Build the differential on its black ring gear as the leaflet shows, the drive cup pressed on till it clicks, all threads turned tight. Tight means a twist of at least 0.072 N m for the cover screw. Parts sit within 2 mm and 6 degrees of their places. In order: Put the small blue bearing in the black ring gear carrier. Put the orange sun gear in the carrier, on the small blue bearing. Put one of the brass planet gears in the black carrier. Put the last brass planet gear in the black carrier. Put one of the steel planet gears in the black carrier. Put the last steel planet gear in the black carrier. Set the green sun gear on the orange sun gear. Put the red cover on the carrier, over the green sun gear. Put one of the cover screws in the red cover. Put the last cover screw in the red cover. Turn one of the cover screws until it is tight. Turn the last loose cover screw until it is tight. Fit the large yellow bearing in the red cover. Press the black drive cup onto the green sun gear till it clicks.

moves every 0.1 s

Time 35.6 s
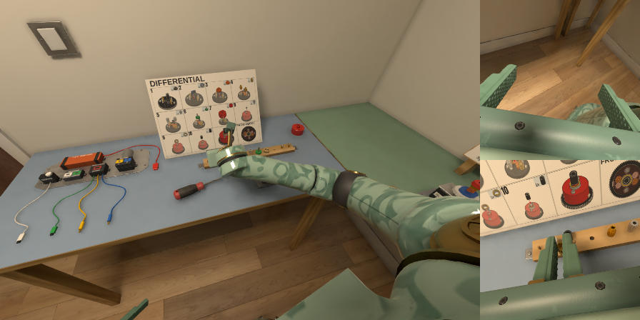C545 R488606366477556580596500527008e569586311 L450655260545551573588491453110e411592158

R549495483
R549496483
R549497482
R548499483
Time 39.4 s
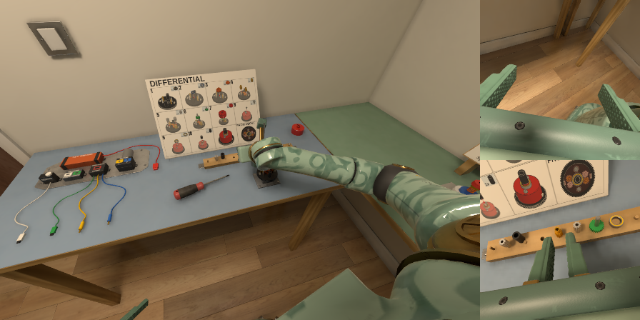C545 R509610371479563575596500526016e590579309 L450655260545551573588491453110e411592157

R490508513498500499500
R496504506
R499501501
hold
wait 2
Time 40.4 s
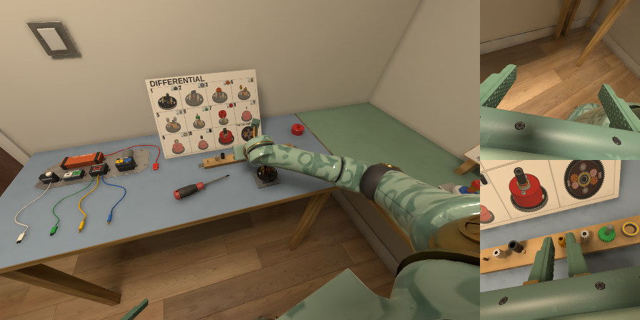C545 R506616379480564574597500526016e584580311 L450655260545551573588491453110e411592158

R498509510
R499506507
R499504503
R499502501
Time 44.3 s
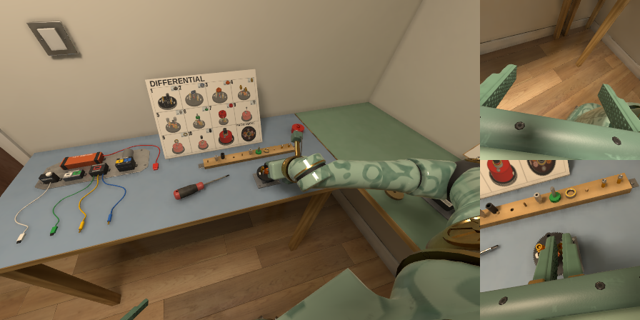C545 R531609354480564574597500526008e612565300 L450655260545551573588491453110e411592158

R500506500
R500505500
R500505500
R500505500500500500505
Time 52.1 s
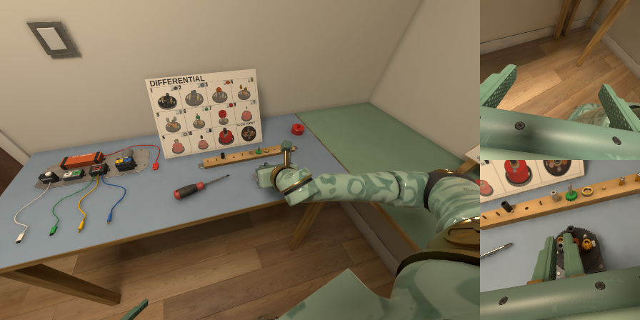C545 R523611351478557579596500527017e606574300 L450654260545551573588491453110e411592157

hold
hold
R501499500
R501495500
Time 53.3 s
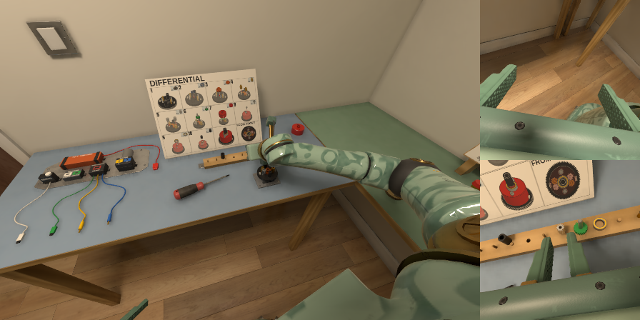C545 R516610374480564574597500526020e596574309 L450654260545551573588491453110e411592157

R495508517
R498505507
hold
hold
hold
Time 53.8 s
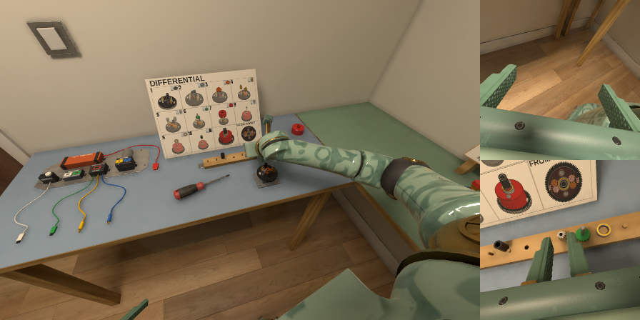C545 R515612377480565573596500526020e593575310 L450654260545551573588491453110e411592157

R499505505
R498510510499500500500
R496513513
R496513512
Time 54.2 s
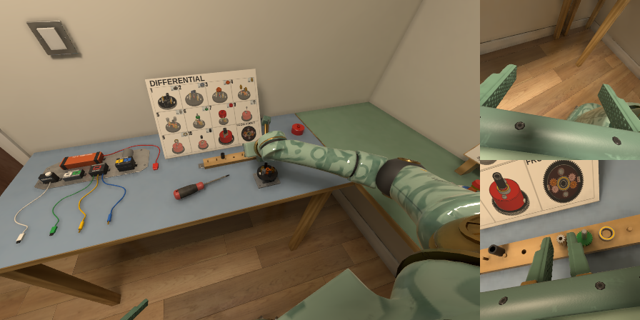C545 R514615381480566573596500526020e591576311 L450654260545551573588491453110e411592157

R498510509
R499507506
R499504504
hold
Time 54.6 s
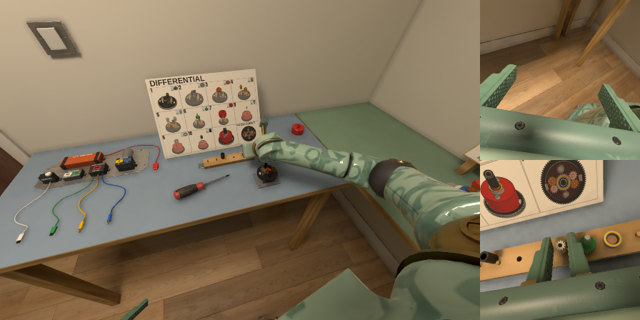C545 R513619384480566573596500526020e588577311 L450654260545551573588491453110e411592157

hold
R500499500500500500490
hold
hold
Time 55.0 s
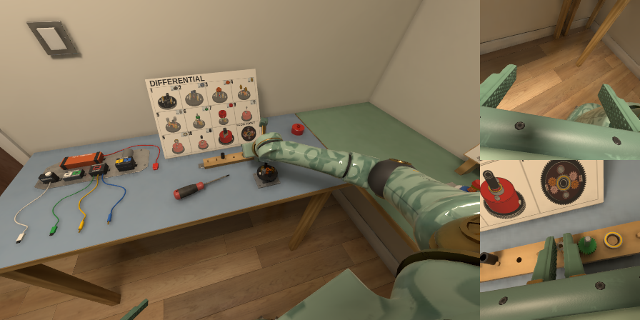C545 R513619384480566573596500526011e588577312 L450654260545551573588491453110e411592157

R500500499
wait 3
R500496500
R500491500
R500485500
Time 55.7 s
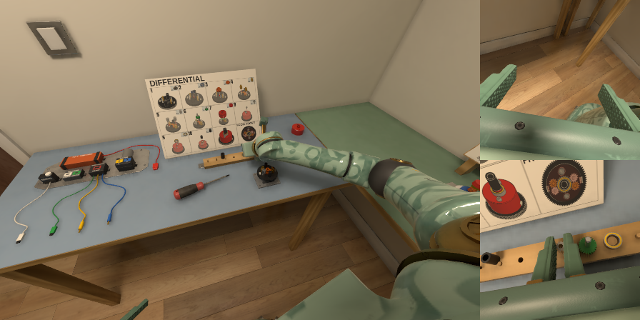C545 R513617384480566572596500526011e588576312 L450654260545551573588491453110e411592157

R502482498
R507476489
R513472479
R520476467
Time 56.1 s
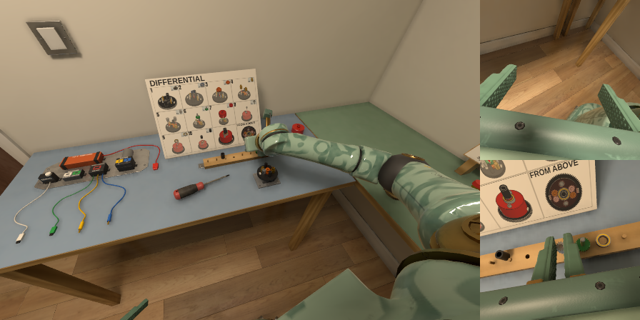C545 R516608380480566573596500526011e593572311 L450654260545551573588491453110e411592157

R526484459
R528492456
R526498458
R520504468500499500500
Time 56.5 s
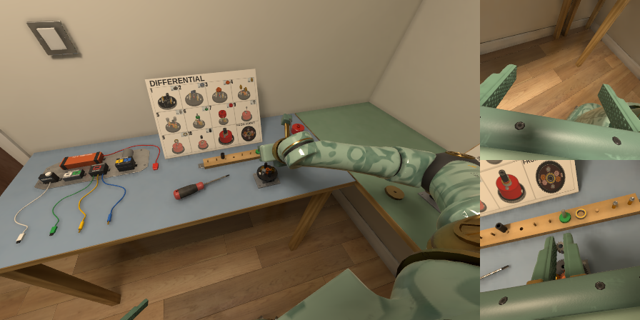C545 R527604362480566573596500526011e608565305 L450654260545551573588491453110e411592157

R513508480
R506507490
hold
hold
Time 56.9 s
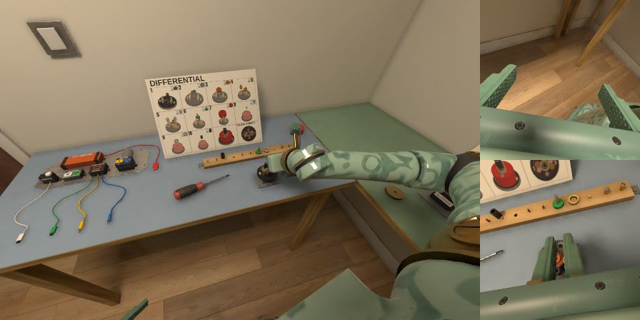C545 R530606357479566573596500527011e612563302 L450654260545551573588491453110e411592157

hold
R501501500
R501502500
R501504500
R500505499
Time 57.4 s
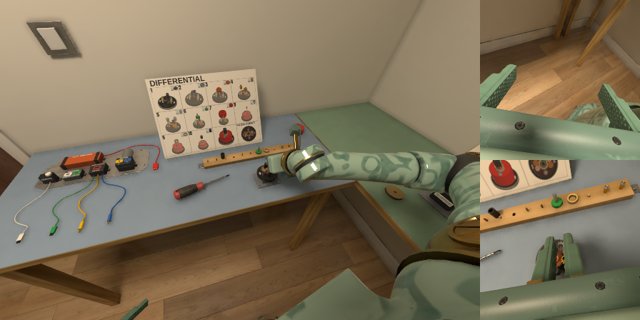C545 R530607357479566572596500527011e612563302 L450654260545551573588491453110e411592157

R500506499
R500506500
R500506500
R501505500
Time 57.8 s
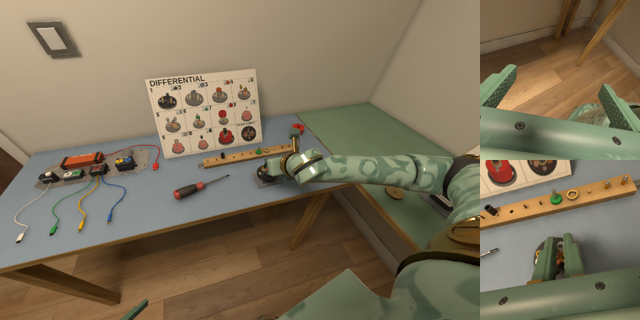C545 R530610357479566572596500527011e612564301 L450654260545551573588491453110e411592157

R501505500
R500505499
R500506499
R500506500500500500505
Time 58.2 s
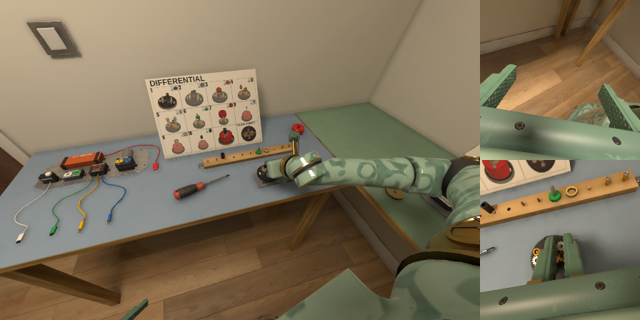C545 R530612357479566573596500527011e611565301 L450654260545551573588491453110e411592157

hold
hold
hold
hold
R500495500
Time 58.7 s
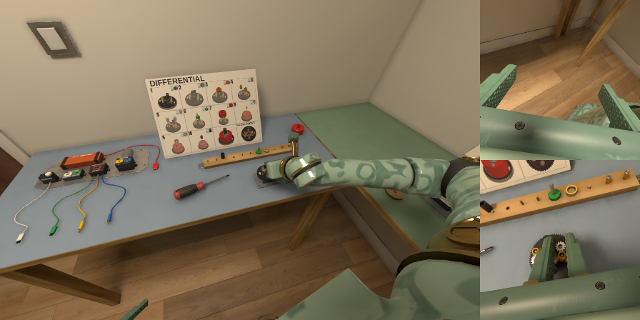C545 R530613357479566572596500527016e611565301 L450654260545551573588491453110e411592157

R499491502
R496488514
R491488529
R487494542500501500500
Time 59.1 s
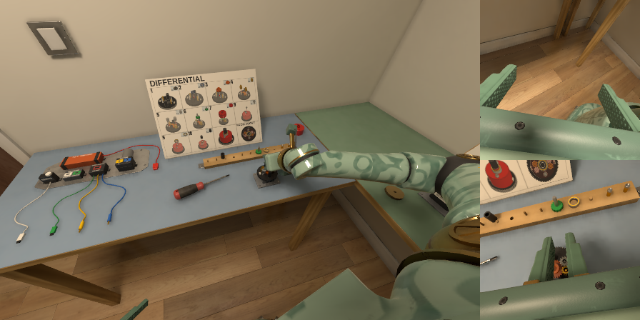C545 R529609361479566573596500527016e609565303 L450654260545551573588492453110e411592158

R486502547
R489507538
R493509524
R497506511
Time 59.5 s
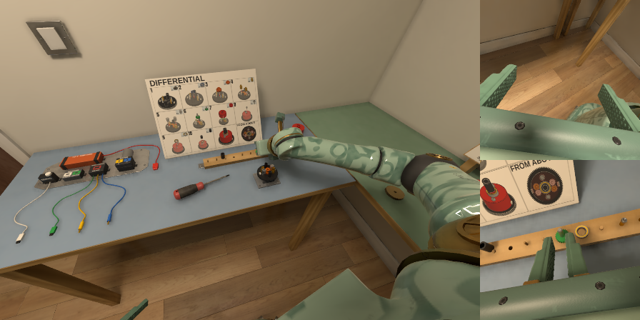C545 R524611379480566572596500526016e600570308 L450654260545551573588491453110e411592157

R499502503501500500500
hold
hold
R499505505
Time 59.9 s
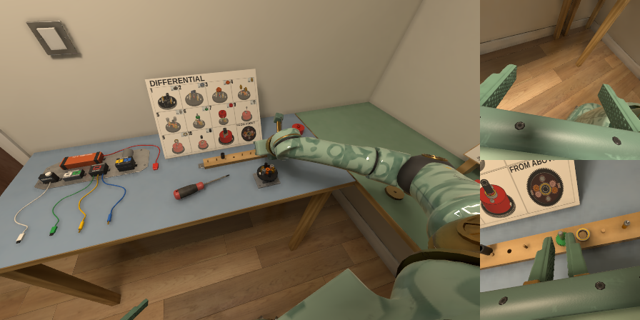C545 R523612380480565573596500526016e599571308 L450654260545551573588491453110e411592157

R498510510
R497513512
R497512512
R497510509
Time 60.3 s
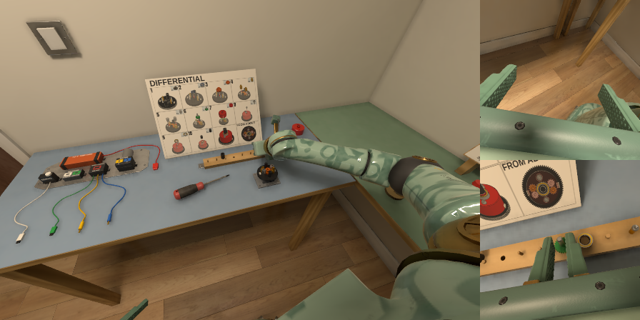C545 R522617384480565573596500526016e596573309 L450654260545551573588491453110e411592157

R498507506
R499503504
R500501502
hold
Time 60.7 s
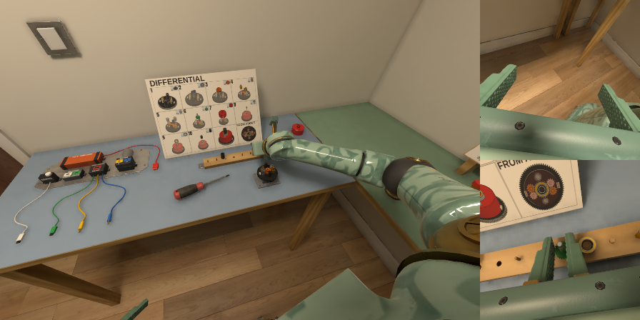C545 R522619387480565573596500526016e594574310 L450654260545551573588491453110e411592157

hold
R500500500500500500491
hold
hold
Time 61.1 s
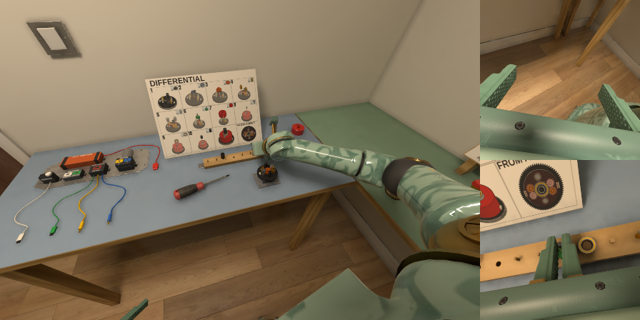C545 R522619387480565573596500526007e594574310 L450654260545551573588491453110e411592157

hold
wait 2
R500496499
R500491499
R500485500
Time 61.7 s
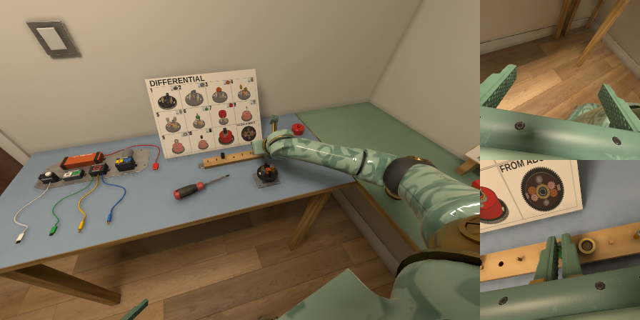C545 R522617386480565573596500526007e595573310 L450654260545551573588491453110e411592157

R500481498
R502475488
R504471475
R506474461
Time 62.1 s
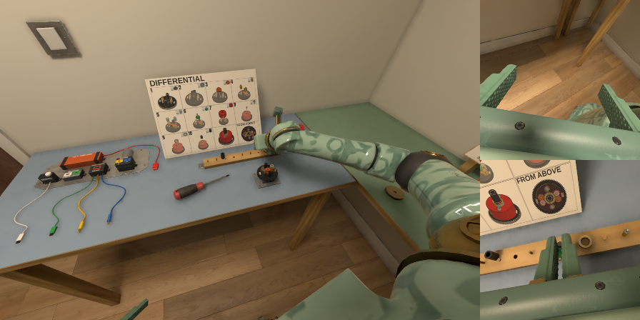C545 R523606379480565573596500526007e599569310 L450654260545551573588491453110e411592157

R508481452
R508489448
R508496450
R506503461
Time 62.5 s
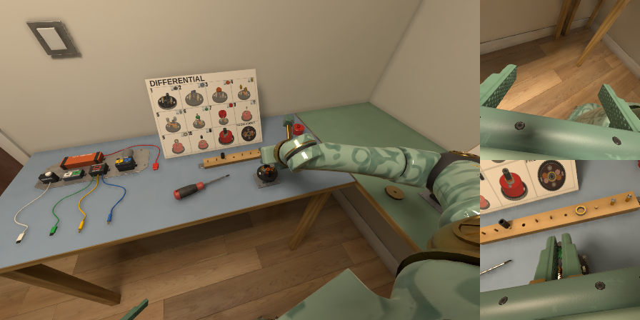C545 R526602359480565573596500526007e607565305 L450654260545551573588491453110e411592157

R504507475
R501506488
R500502496
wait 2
R500501500
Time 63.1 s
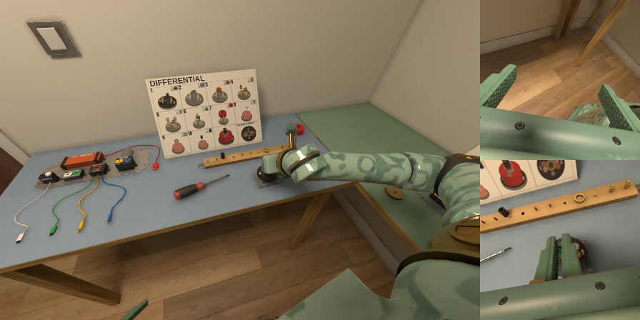C545 R526604354480565573596500526007e609565303 L450654260545551573588491453110e411592157

R500502500
R500504500
R500505499
R500505499
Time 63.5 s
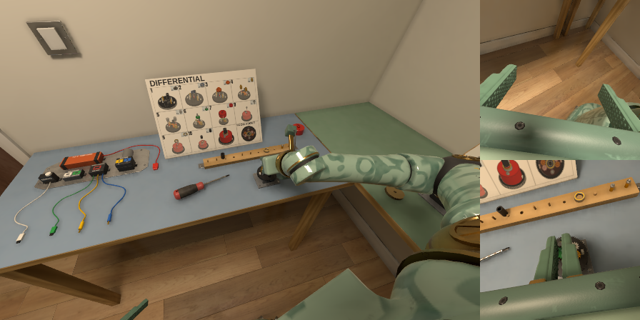C545 R526605354480565573596500526007e609566303 L450654260545551573588491453110e411592157

R500505500
R500505500
R500506499
R501505499500500500507
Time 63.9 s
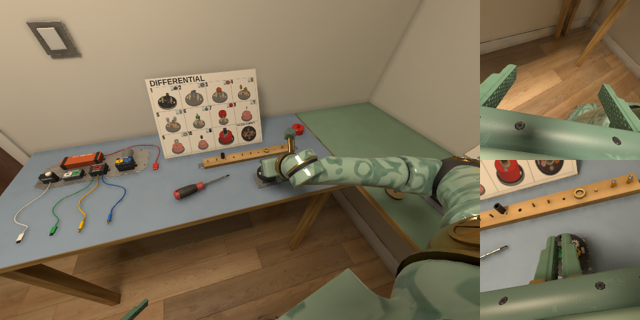C545 R526608354480565573596500526007e609567303 L450654260545551573588491453110e411592157

R501503500
hold
hold
R500496500
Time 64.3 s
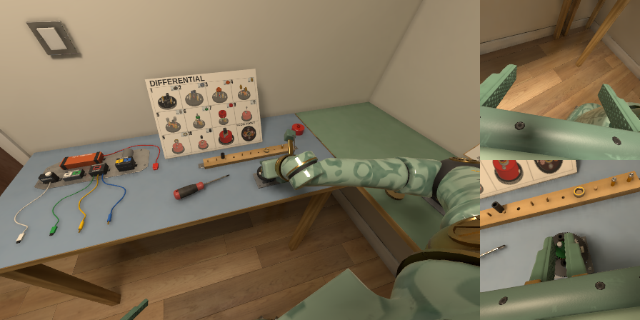C545 R527609354480565573596500526014e609567302 L450654260545551573588491453110e411592157

R500489500
R503477503
R507468508
R515465517500501500500
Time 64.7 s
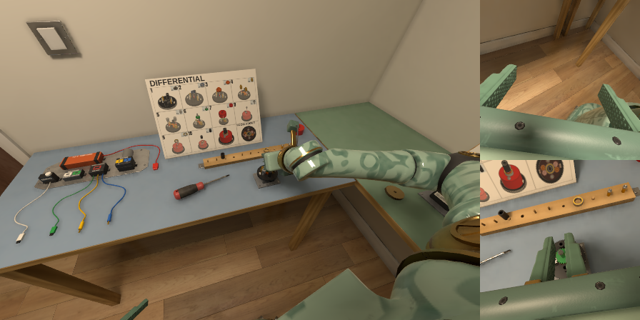C545 R528600356480565573596500526014e610563303 L450654260545551573588491453110e411592157

R524466527501502500540
R530472535501503500540
R533481538501503500540
R535489540501503500522
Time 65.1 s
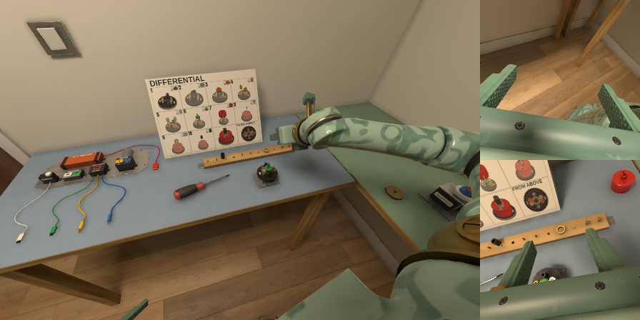C545 R538590367483565574597500523067e616552302 L450654260545551573588491453110e411592157

R536494541501503500500
R536498541502504501500
R536502542502504501500
R536508541502504500500
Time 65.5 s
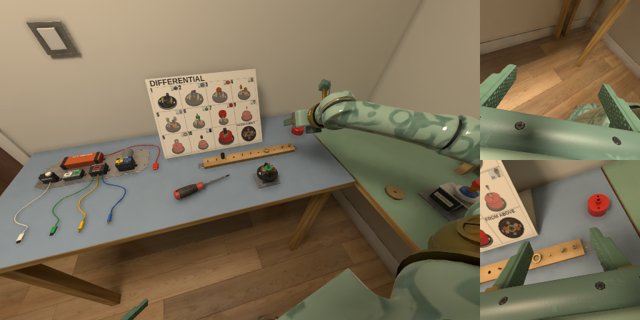C545 R553588385486564576598500518076e618548300 L450654260545551573588491453110e411592157

R535512540501504500500
R534518538501504500500
R532523537501504500500
R528531532501503499500
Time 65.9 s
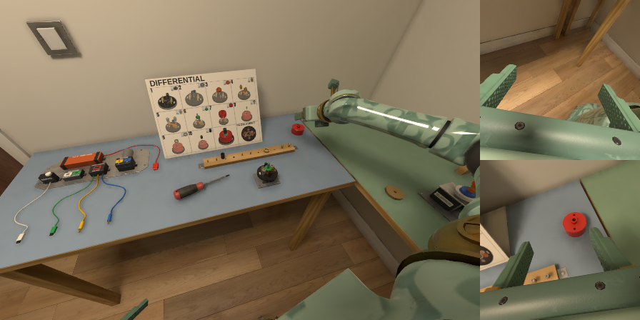C545 R570595404490562577599501512076e615552302 L450654260545551573588491453110e411592157

R522535525501502500500
R514533515501502500500
R506526506
R501515501
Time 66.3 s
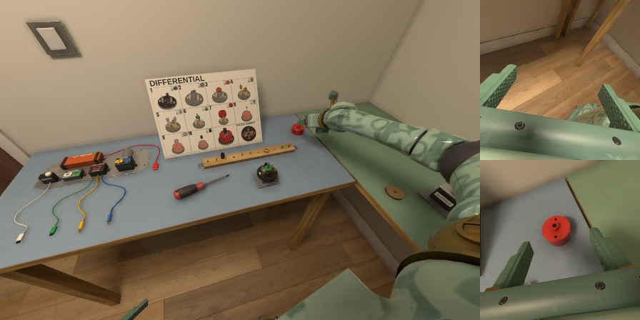C545 R576607411492562578600500510076e611559304 L450654260545551573588491453110e411592157

hold
hold
hold
hold
hold
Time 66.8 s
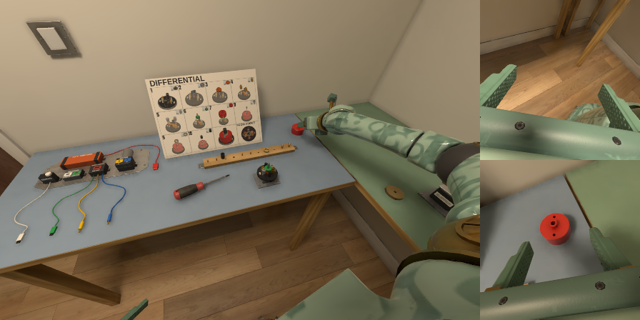C545 R576609411492562578600500510076e611559304 L450654260545551573588491453110e411592157

B502501500
B507503500
R499500500 B512506500
B514506500
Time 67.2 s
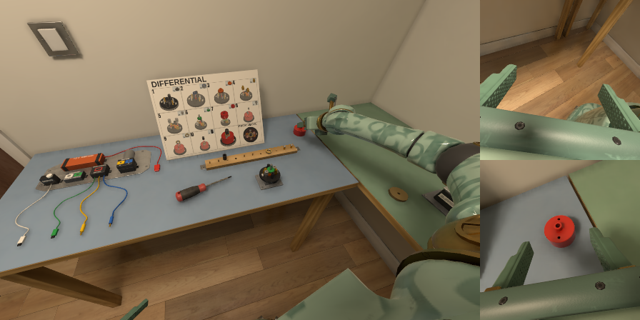C545 R576609411492562578600500510076e611559304 L450654260545551573588491453110e412592157

B510504500
hold
hold
hold
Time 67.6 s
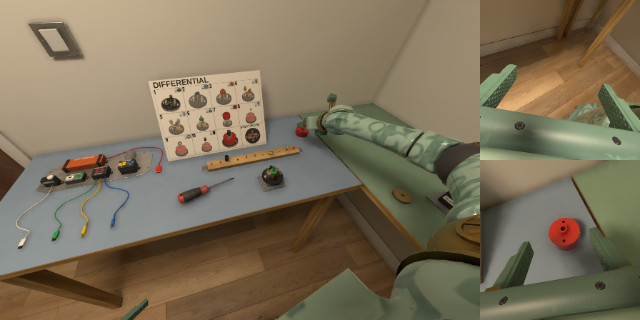C545 R576609411492562578600500510076e610559305 L450654260545551573588491453110e411592157

hold
hold
hold
hold
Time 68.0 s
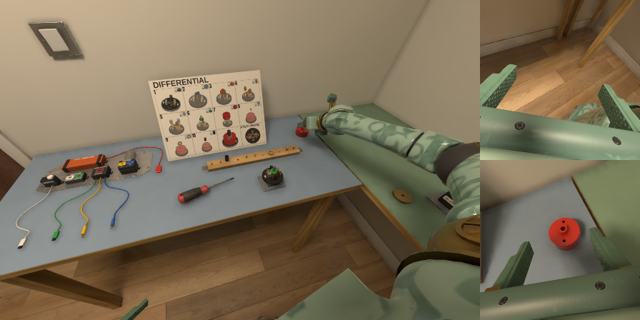C545 R576609411492562578600500510076e611559305 L450654260545551573588491453110e411592157

R500511507
R501523516
R500529523
R500527524
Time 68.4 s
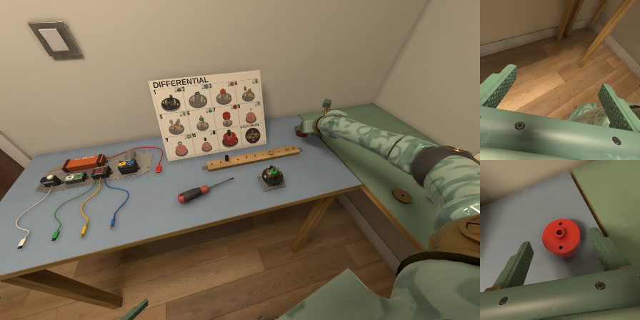C545 R576619418492562578600500510076e604565308 L450654260545551573588491453110e411592157

R499519518
R499510511
R500503505
R500501502
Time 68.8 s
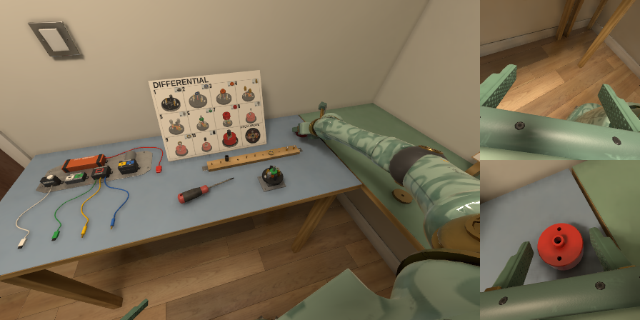C545 R576623423492562578600500510076e596568312 L450654260545551573588491453110e411592157

R501500501
hold
hold
R500500500500500500477
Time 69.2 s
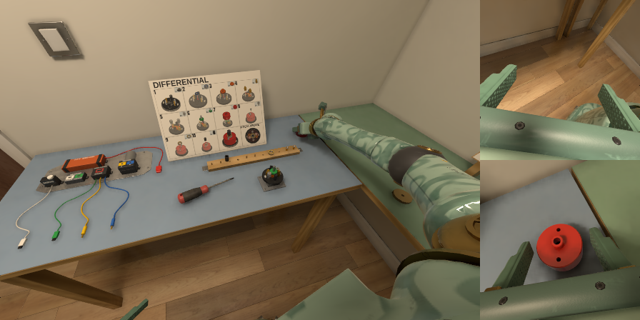C545 R576623423492562578600500510074e596568312 L450654260545551573588491453110e411592157

hold
hold
R500499499
hold
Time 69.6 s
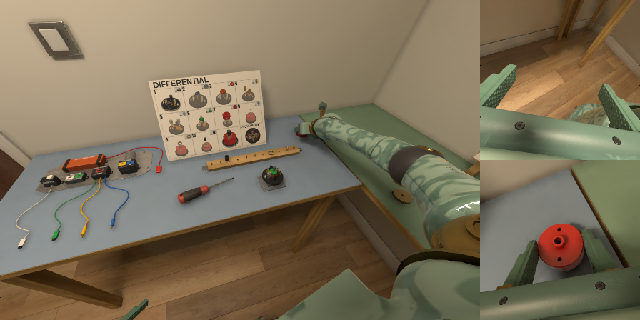C545 R576623423492562578600500510057e596568312 L450654260545551573588491453110e411592157

R500499500500500500495
hold
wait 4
R500499499
hold
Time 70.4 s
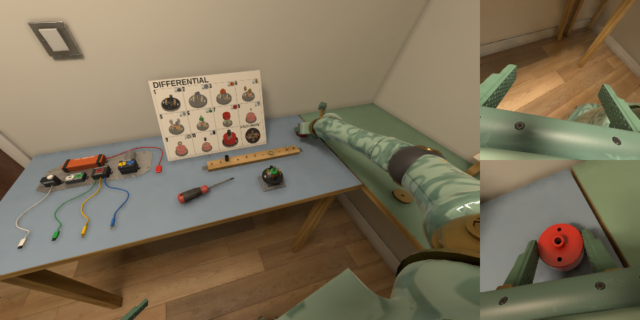C545 R576623423492562578600500510057e596568312 L450654260545551573588491453110e411592157

hold
hold
R500493499
R499486498
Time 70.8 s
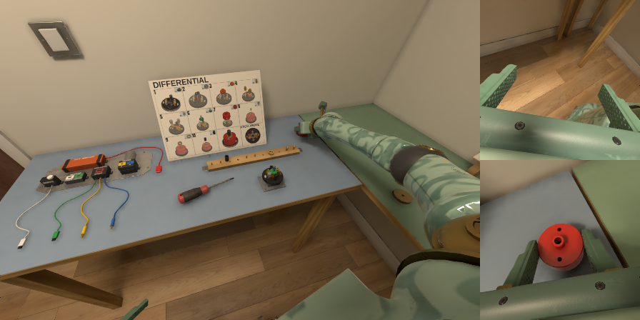C545 R576622423492562578600500510057e597568312 L450654260545551573588491453110e411592157

R493477489
R485472478500499500500
R479472466500497500500
R473475459500495500500
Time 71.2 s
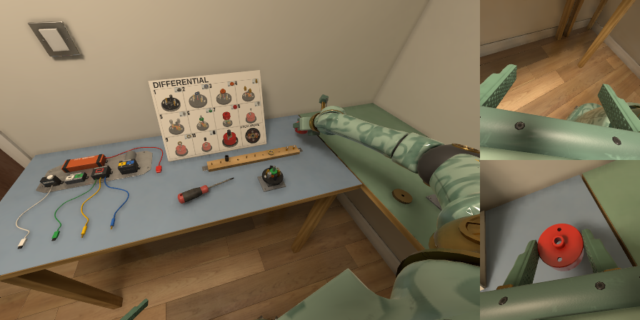C545 R569610412491561578599500512057e606563308 L450654260545551573588491453110e411592157

R471480455500494500500
R469483454500493501500
R469485453499492501500
R469486453499492500500
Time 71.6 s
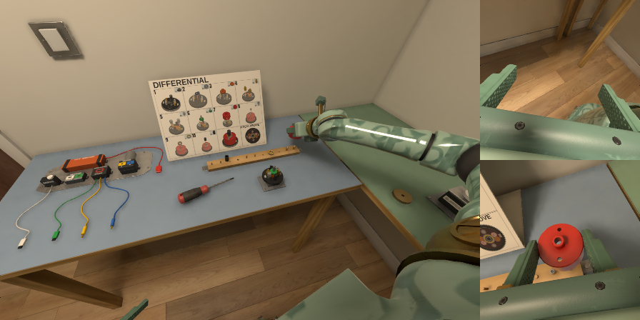C545 R557603393483562577598500522057e615556301 L450654260545551573588491453110e411592157

R469488453499492500500
R468490453499492500500
R468491452500492500500
R469492452500493500500
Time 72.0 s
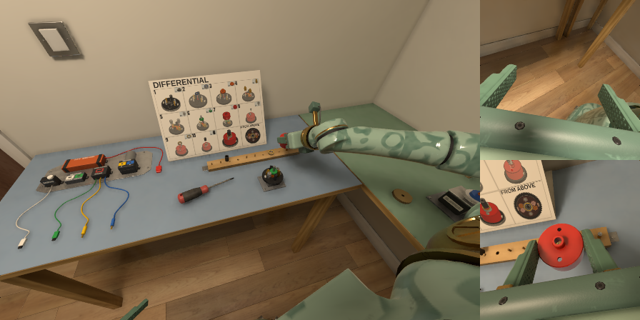C545 R543599373475562575595500532057e619551298 L450654260545551573588491453110e411592157

R469494451499494501500
R469497453499495500500
R473504459499496500500
R479509468
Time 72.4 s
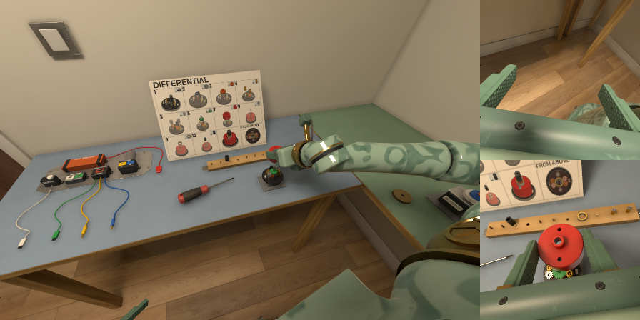C545 R532599355470562572592500538057e618554298 L450654260545551573588491453110e411592157

R488514482
R496517493500499500500
R500515499
R500510500
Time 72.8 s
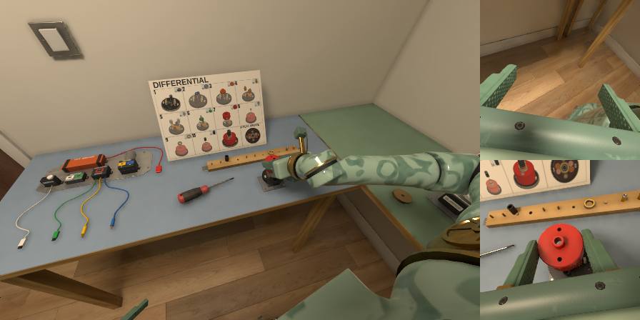C545 R530605352469562572592500539057e616559298 L450654260545551573588491453110e411592157

hold
hold
hold
R501500499
R502500497
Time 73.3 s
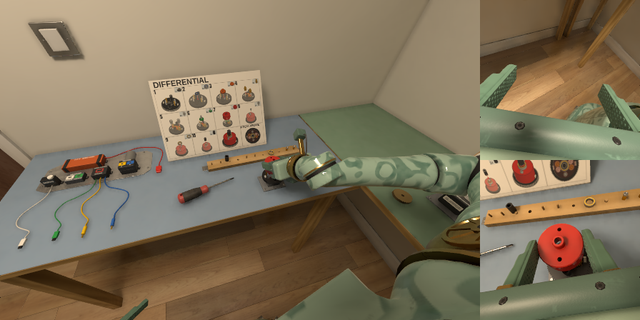C545 R530606352469562572592500539057e616559298 L450654260545551573588491453110e411592157

R503500495
R503501494
R501503496
R500505499
